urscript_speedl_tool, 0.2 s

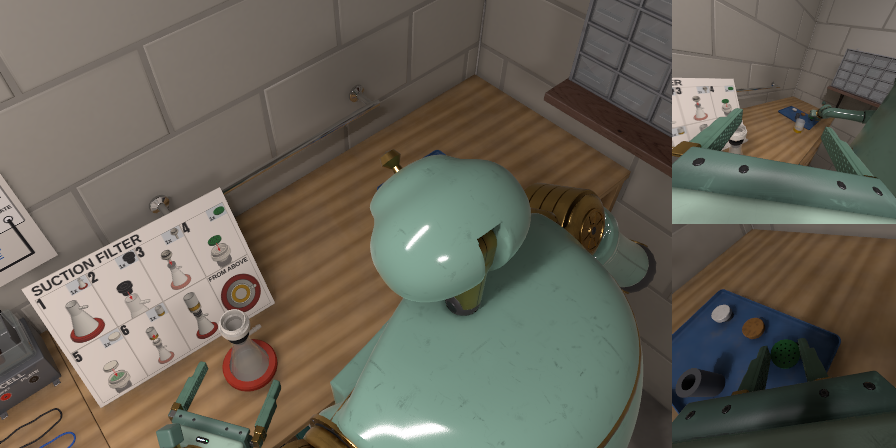R 283 1140 968, 16 63 76, 98 -1 -20, 40. L -207 846 397, 29 7 95, 96 -3 -29, 110. Camera 1187, -5 77 63, 100 7 0

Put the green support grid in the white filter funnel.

speedl(in_tool([-0.017, -0.152, -0.152, 0.11, 0.03, -0.13]), a=5) # right
rq_move(172) # right
speedl(in_tool([0.000, 0.000, 0.000, 0.00, 0.00, 0.00]), a=5) # left
rq_move(0) # left
